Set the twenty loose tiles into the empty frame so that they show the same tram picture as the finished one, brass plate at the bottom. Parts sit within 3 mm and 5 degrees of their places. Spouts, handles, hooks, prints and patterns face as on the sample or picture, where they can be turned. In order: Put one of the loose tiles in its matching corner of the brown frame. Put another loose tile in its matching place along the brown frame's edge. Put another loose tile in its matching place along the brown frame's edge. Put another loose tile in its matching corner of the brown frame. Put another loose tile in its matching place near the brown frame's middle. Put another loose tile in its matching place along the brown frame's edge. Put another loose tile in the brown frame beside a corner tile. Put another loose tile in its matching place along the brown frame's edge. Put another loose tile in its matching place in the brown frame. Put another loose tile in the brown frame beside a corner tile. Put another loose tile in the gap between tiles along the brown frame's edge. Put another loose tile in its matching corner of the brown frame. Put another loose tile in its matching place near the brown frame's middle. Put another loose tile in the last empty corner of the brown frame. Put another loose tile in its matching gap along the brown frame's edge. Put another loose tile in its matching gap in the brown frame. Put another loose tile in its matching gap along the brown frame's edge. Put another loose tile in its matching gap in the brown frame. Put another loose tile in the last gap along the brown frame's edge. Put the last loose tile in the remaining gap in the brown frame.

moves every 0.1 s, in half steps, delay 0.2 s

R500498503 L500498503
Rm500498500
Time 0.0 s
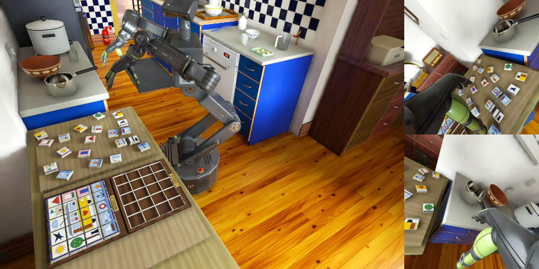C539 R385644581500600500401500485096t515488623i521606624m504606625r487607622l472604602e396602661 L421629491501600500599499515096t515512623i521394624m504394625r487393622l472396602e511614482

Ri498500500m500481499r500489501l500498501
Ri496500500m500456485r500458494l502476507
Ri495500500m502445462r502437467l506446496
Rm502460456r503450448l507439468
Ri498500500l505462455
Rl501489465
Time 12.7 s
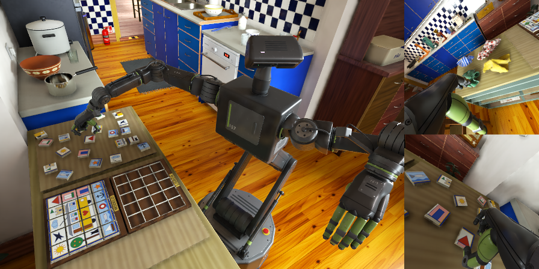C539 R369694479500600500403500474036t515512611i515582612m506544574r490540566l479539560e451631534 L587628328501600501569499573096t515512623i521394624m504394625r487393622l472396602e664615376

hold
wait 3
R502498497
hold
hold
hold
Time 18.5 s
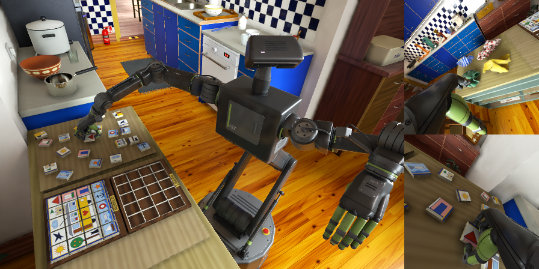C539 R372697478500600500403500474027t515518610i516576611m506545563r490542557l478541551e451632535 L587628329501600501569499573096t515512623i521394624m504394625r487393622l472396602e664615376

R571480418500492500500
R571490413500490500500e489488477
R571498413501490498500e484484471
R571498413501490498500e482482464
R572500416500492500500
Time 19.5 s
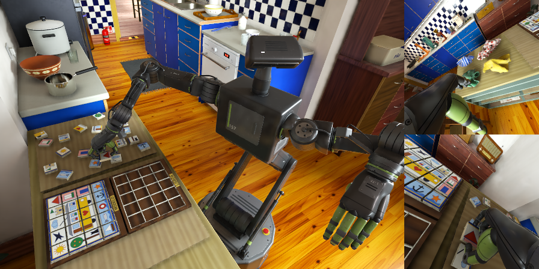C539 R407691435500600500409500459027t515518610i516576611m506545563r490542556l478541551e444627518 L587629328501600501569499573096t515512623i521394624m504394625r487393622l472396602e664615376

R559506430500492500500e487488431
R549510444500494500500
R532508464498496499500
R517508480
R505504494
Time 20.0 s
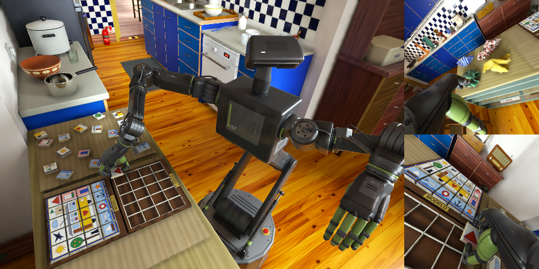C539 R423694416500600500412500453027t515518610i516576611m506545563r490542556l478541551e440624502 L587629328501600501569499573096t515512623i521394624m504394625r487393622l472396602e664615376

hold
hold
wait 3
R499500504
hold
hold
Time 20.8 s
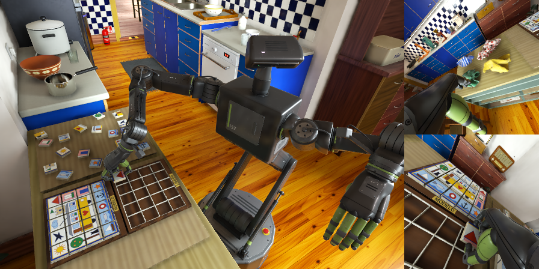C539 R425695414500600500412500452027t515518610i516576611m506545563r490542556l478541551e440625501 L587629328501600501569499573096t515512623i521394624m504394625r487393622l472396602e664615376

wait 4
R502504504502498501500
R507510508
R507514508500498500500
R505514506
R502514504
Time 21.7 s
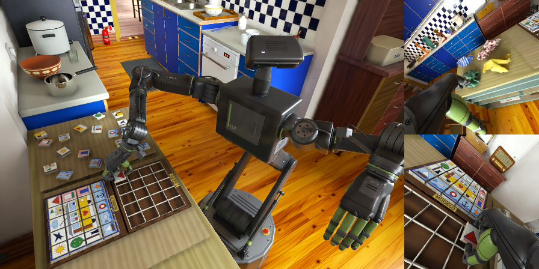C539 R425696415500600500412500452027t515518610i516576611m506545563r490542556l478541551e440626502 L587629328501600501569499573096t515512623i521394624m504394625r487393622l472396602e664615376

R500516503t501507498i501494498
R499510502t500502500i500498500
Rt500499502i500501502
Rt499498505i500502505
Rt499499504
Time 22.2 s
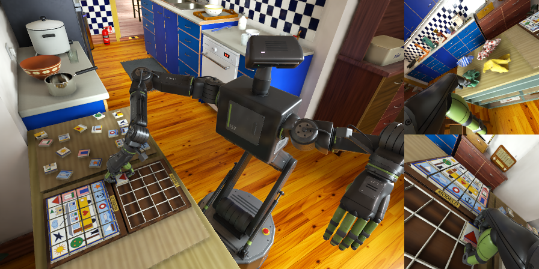C539 R426700416500600500413500451028t515517610i516576611m506545563r490542556l478541551e440627502 L587629328501600501569499573096t515512623i521394624m504394625r487393622l472396602e664615376

Rt499500503
Rt499500501
Ri499503501
R499504502t499501500i499503502
R499502502t500501500i499504502
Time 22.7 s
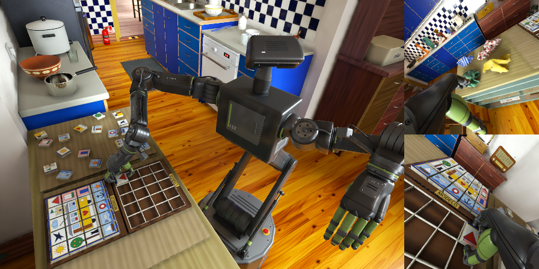C539 R426699416500600500413499451030t514515615i516576614m506545563r490542556l478541551e440627502 L587629328500600501569499573096t515512623i521394624m504394625r487393622l472396602e664615376

hold
R499500502i500504502
Rt501501499i500505501
R497498500i500505501
R497498500t501501499
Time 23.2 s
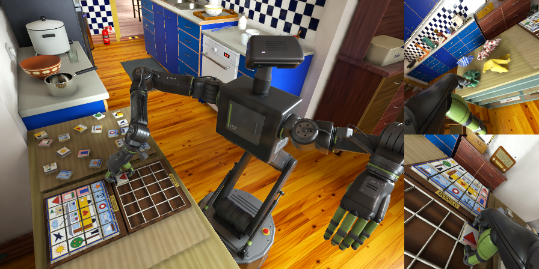C539 R426699416500600500413500451030t514515615i515577616m506545563r490542556l478541551e440627502 L587629328500600501569499573096t515512623i521394624m504394625r487393622l472396602e664615376

R497498500t501501500
Rt501500500
Ri500501500
Ri500499500
R499498502
R499490502
R498480506i500498500
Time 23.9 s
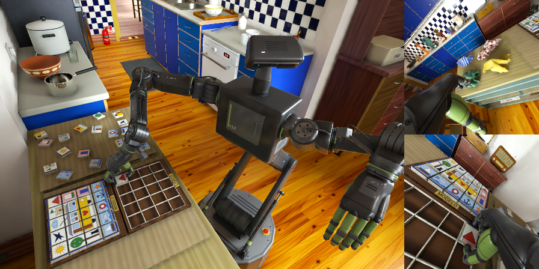C539 R426698416500600500413500451031t515516614i515581616m506545563r490542556l478541551e440627502 L587629328501600501569499573096t515512623i521394624m504394625r487393622l472396602e664615376

R494474525t500497500i500501499m500499505r500500503l500500503
R489474549t500495500i500502499m500498507r500499504l500499503
R483478574i500503499m500498508r500500505l501498506e517496577
R478484593t500499496i500499494m500500507r500498507l501498506
R475490601t500501499i500499500
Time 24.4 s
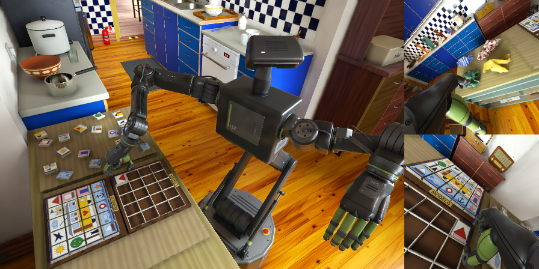C539 R424693425500600500413500451035t515512614i515582615m506543569r490542560l478540555e442625513 L587629328501600501569499573096t515512623i521394624m504394625r487393622l472396602e664615376

R474496603t500506498i500495499m500501501r500499502l500500501
R474500603500502500500t500502500i500498500m500501501r500500501l500500501
R475500601t500506499i501494497m500500499r500500499l500500499
R475498601t500509498i501491496m500500497r500500497l501500497
R475500601t500510498i501491497l501500497
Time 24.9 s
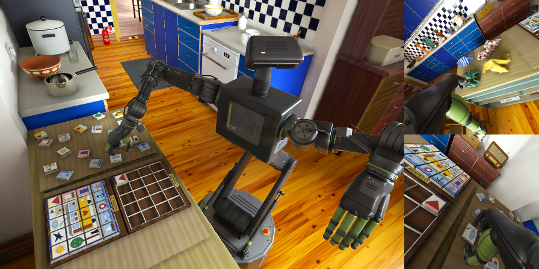C539 R417691452500600500412499452029t515516612i516577612m506544573r490540565l479539559e455633540 L587629328500600501569499573096t515512623i521394624m504394625r487393622l472396602e663615376

R474500600t499495500i499505500m500500502r500500502l500500502
R474500600501502498500t500491498i499510500r500500502l500500502
R474500600r500500502e564536547
R475500601r500500502l500500501e564534542
R474502600500500500500e558522536
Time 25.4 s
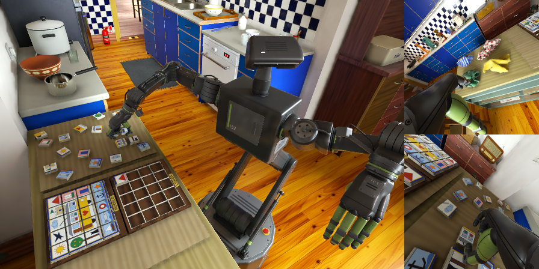C539 R410691480500600500412500453030t515516609i516579610m506543574r490540565l479539559e472642557 L587628329500600501569499573096t515512623i521394624m504394625r487393622l472396602e664615376

R474506600t500499500r500500501e553518529
R474510600e546518522
R474514595e540514517
R479520582e529510511
R482522561500502500500
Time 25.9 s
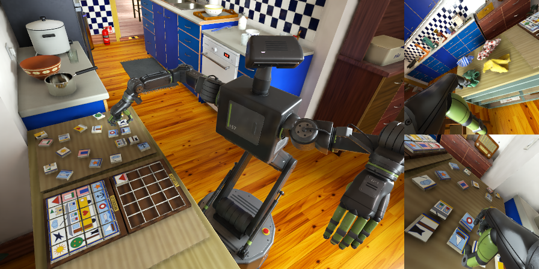C539 R404693507500600500412500453032t516514608i516580609m506543574r490540566l479539560e486647564 L587628329500600501569499573096t515512623i521394624m504394625r487393622l472396602e664615376

R490522537
R495518516
R499510504
hold
R498500499
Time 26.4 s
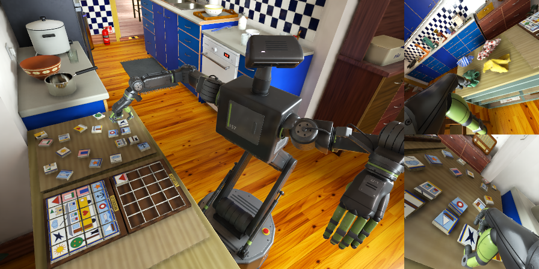C539 R401698516500600500411500454032t516514608i516580609m506543574r490540566l479539560e489648565 L587628329501600501569499573096t515512623i521394624m504394625r487393622l472396602e664615376

hold
hold
R500498497
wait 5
R499500494
hold
hold
hold
R500506497500498500500
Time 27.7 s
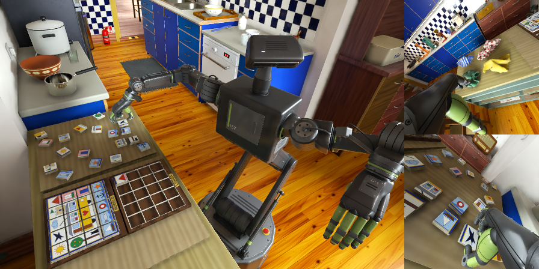C539 R401698516500600500411500454032t516514608i516580609m506543574r490540566l479539560e489648565 L587628329501600501569499573096t515512623i521394624m504394625r487393622l472396602e664615376

R500516497
R498520499
R498516499
hold
R498502499
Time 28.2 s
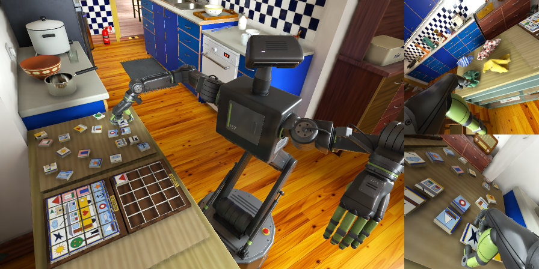C539 R401702516500600500412500453032t516514608i516580609m506543574r490540566l479539560e488648564 L587628329501600501569499573096t515512623i521394624m504394625r487393622l472396602e664615376

hold
Rt501505498i501495498
R500498497
hold
Rt499500500i500499500
Rt499504500i500495499m500500498r500500498l500501498
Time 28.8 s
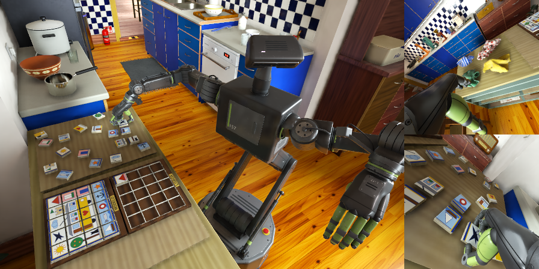C539 R401702516500600500412500453028t516517607i516577608m506543574r490540566l479539560e488648564 L587628329501600501569499573096t515512623i521394624m504394625r487393622l472396602e664615376

Rt500509499i501491498m500500497r500500497l501500497
Rt501511498i501490497m500500497r500500497l501500497
Rt502513496i502488496m500500497r500500497l501501497
Rm500500497r500500497l501500498
Rm500500497r500500497l500500498
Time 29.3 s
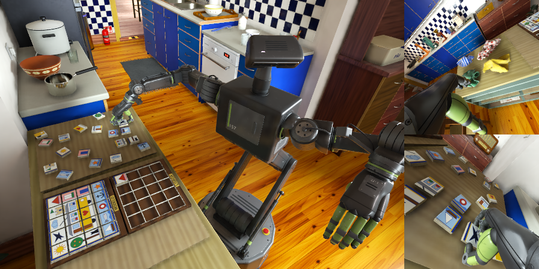C539 R401702516500600500412500453026t516518607i516576608m506544571r490540563l479539557e488648564 L587628329501600501569499573096t515512623i521394624m504394625r487393622l472396602e664615376

Rm500500497r500500497l500500498
R500494497
R500486497t500512497m500500497r500501497l500501498
R501472488500502500500
R507460473500508500500m500500497l500501498e494498498
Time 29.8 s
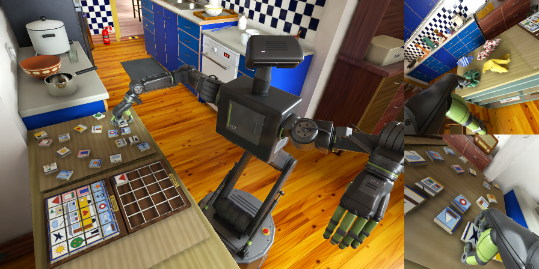C539 R401702516500600500412500453026t517519607i516576608m506544567r491540559l479540553e488648564 L587628329501600501569499573096t515512623i521394624m504394625r487393622l472396602e664615376

R515456446502516501500m500501498r499501499e486496495
R525462419503526500500e474496488
R531472401501532498500
R532484397500534500500m500501499r500502499l500501500
R533494395500534500500
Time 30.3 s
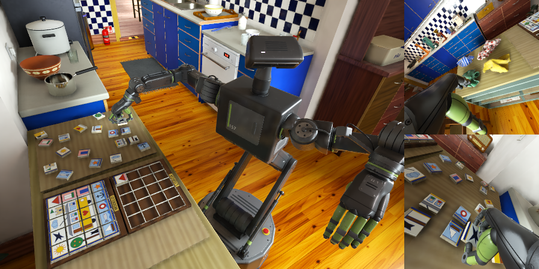C539 R406692503500600500406500467027t516519607i516576608m506545563r490541557l479541551e483646562 L587628329501600501569499573096t515512623i521394624m504394625r487393622l472396602e664615376

R533498395500534500500
R533500395500536497500
R532498397500536497500
R532498397500536500500
R533498395500534500500
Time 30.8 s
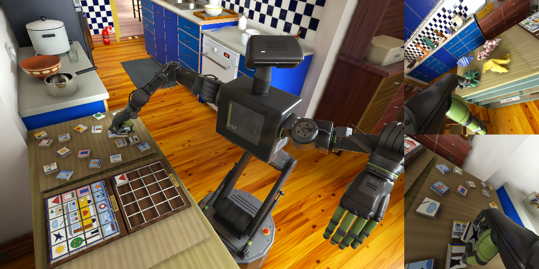C539 R414691475500600500400500497027t516519607i516576608m506545562r490543556l478542551e460636547 L587628329501600501569499573096t515512623i521394624m504394625r487393622l472396602e664615376

R533498395500534500500e425450363
R533498395500534500500e440454356
R533496395500536500500e456462351
R533498395500536500500
R533498395500534500500
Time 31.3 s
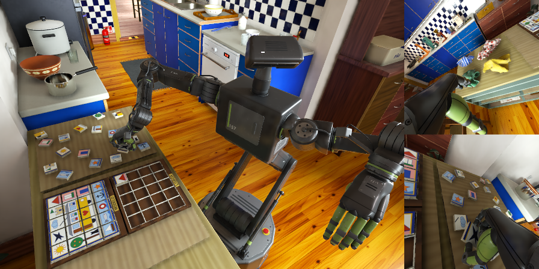C539 R423691447500600500404500529027t516519607i516576608m506545562r490543556l478542551e442624511 L587629328501600501569499573096t515512623i521394624m504394625r487393622l472396602e664615376

R533498398500534500500
R533496398500534500500
R534498396498532499500e522500372
R534498396497532500500e536492370
R533498398499534502500e548492374
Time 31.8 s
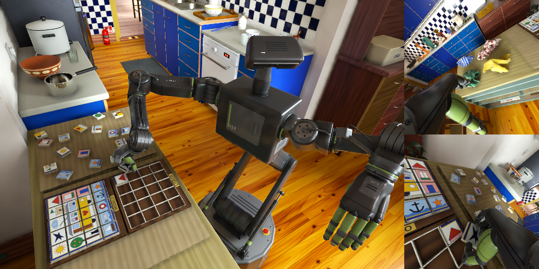C539 R432691419500600501418500558027t516519607i516576608m506545562r490543556l478542551e442623474 L587629328501600501569499573096t515512623i521394624m504394625r487393622l472396602e664615376

R534500401500534500500e559498380
R532504399500534500500e570512385
R528508409497530500500e570526398
R525512426497524500500
R516512447499518502500
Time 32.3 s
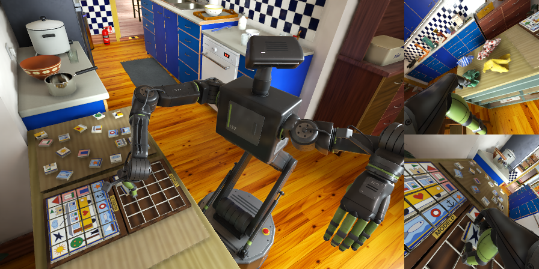C539 R441692391500600501440500580027t516519607i516576608m506545562r490543556l478542551e458625442 L587629328501600501569499573096t515512623i521394624m504394625r487393622l472396602e664615376

R510510470499512502500
R504508488
hold
R499500502
hold
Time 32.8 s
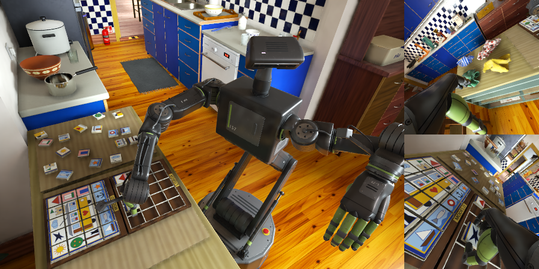C539 R444696381500600500450500587027t516519607i516576608m506545562r490543556l478542551e466631432 L587629328501600501569499573096t515512623i521394624m504394625r487393622l472396602e663615376

hold
hold
hold
R501496506
R500496507
hold
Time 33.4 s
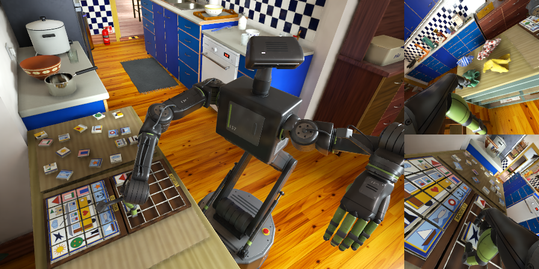C539 R444696381500600500450500587027t516519607i516576608m506545562r490543556l478542551e466631433 L587629328501600501569499573096t515512623i521394624m504394625r487393622l472396602e663615376

hold
hold
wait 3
R499504502
R497512500500498500500
R497514500
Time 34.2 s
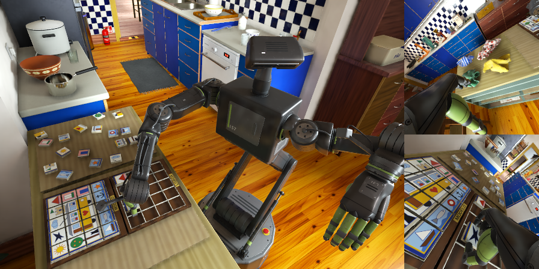C539 R444696381500600500450500587027t516519607i516576608m506545562r490543556l478542551e466631433 L587629328501600501569499573096t515512623i521394624m504394625r487393622l472396602e663615376

R499512502
R500512503
R500512503t500509498i502491497
Rt500503499i501497499
Rt499499500i499501500
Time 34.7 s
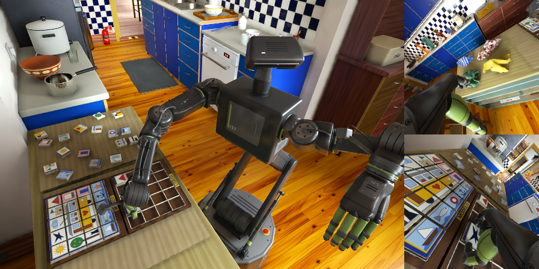C539 R444700381500600500449500586027t516518607i516576608m506545562r490543556l478542551e466634432 L587629328501600501569499573096t515512623i521394624m504394625r487393622l472396602e663615376

Rt500497502i499503501
Rt500496503i499503502
Rt500497502
hold
Rm500499505r500498504l501498502
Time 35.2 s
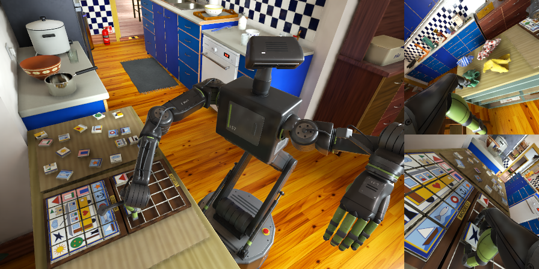C539 R444700381500600500449500586033t516514610i516580610m506545562r490543556l478542551e467634432 L587629328501600501569499573096t515512623i521394624m504394625r487393622l472396602e663615376

R500496503t500500499m500498507r500499503l500499503
Rm500498507r500498507l501498506
Rm500500506
Rm500500505r500500504l500500502
Rr500500502l500500502
R499496504r500500502
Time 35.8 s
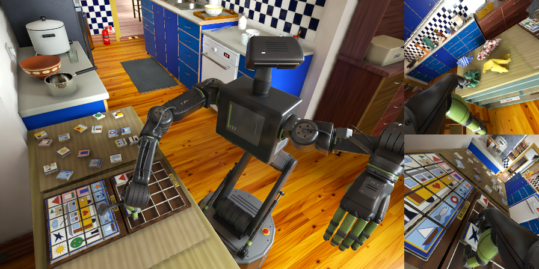C539 R444700381500600500449500586032t516514609i515580610m506543572r490540563l479539557e466633432 L587629328501600501569499573096t515512623i521394624m504394625r487393622l472396602e663615376

R499488504
R498478506r500500501l500500501
R491468523500502500500
R478464546500504500500
R463466574500504500500e441458566
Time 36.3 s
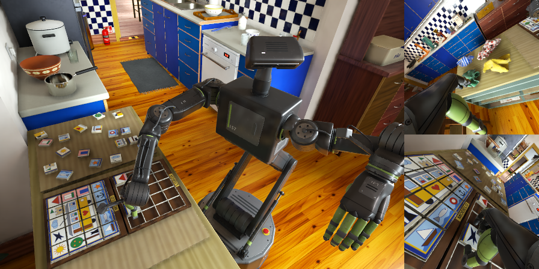C539 R444697382500600500449500586032t516514609i515580610m506543574r490541566l479539559e464631434 L587629328501600501569499573096t515512623i521394624m504394625r487393622l472396602e663615376

R452476592498506499500e439452579
R448486601498506499500e444454586
R448494604501506498500e451470586
R448496604501508498500e456484587
R450500602501508498500e462488591
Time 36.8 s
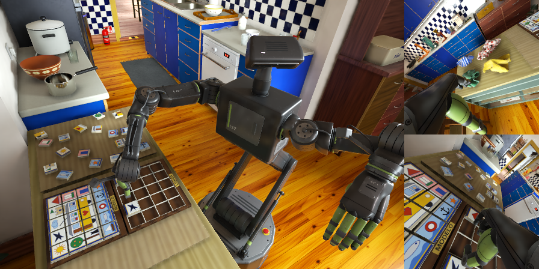C539 R432691403500600499453500588032t516514609i515580610m506543574r490541566l478539559e449620456 L587629328501600501569499573096t515512623i521394624m504394625r487393622l472396602e664615376

R448500604500506500500e468490591
R447502602502506501500e475496588
R447508602502508501500
R450514598500506500500
R457520585500506500500
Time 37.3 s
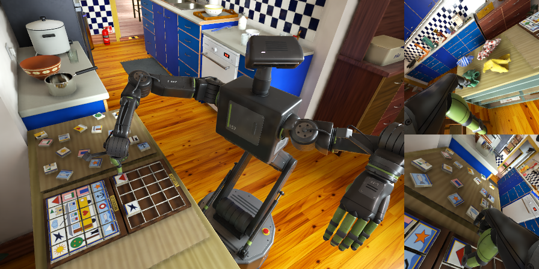C539 R419692430500600500459500591032t516514609i515580610m506543574r490541566l478539559e441619480 L587629328501600501569499573096t515512623i521394624m504394625r487393622l472396602e664615376

R467522565
R480522540
R490518520
R497510508500502500500
hold
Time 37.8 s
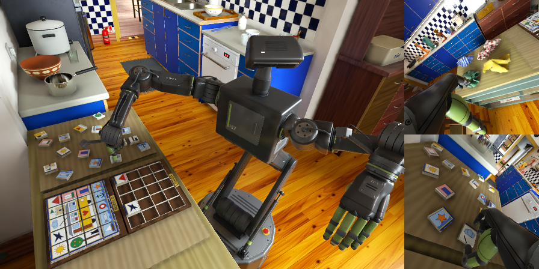C539 R410697448500600500463500593032t516514609i515580610m506543574r490541566l478540559e440622492 L587629328501600501569499573096t515512623i521394624m504394625r487393622l472396602e664615376

hold
hold
hold
hold
R500500500
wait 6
R500508503500498500500
R502516504
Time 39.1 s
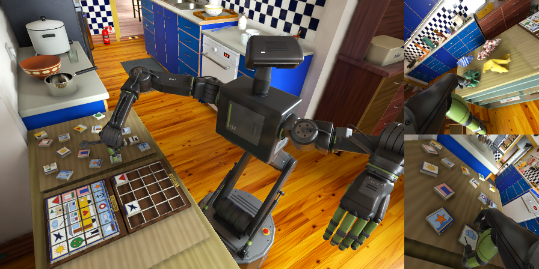C539 R410698448500600500463500593032t516514609i515580610m506543574r490541566l478540559e440622492 L587629328501600501569499573096t515512623i521394624m504394625r487393622l472396602e664615376

R502520504
R500516503
R499508502
hold
hold
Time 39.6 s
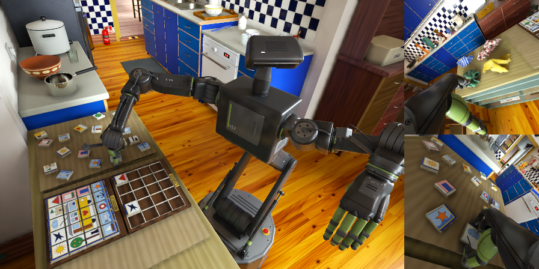C539 R410703448500600500463500593032t516514609i515580610m506543574r490541566l478539559e439624492 L587629328501600501569499573096t515512623i521394624m504394625r487393622l472396602e664615376

Rt500504498i501495498
Rt500505498
hold
Rt500500501i500501500
Rt500504500i500496499m500500498r500500498l501500499
Rt501509499i501491498m500500497r500500497l501500497
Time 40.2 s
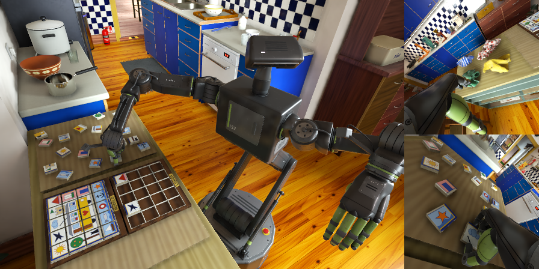C539 R410703448500600500463500593028t516517607i516577608m506543574r490541566l478539559e439624492 L587629328501600501569499573096t515512623i521394624m504394625r487393622l472396602e664615376

Rt501510498i502490497m500500497
Rt501512496i502488495m500500497r500500497l500500498
Rt501512496m500500497r500500497l500500498
Ri501488496m500500497l500500498
Rt501513496m500500497r500500497l501501498
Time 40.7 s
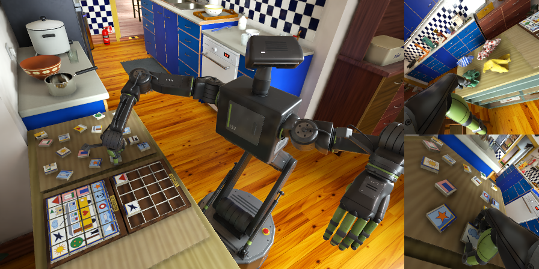C539 R410703448500600500463500593026t516518607i516575608m506543569r490540561l479540556e439624492 L587629328501600501569499573096t515512623i521394624m504394625r487393622l472396602e664615376

Rm500500497l501501498
R502490501m500500497r500501497l500501498
R501478498500498500500
R506464492500492500500i502488496m500501498l500501498
R510454483500484500500t500512496m500501498r499501499
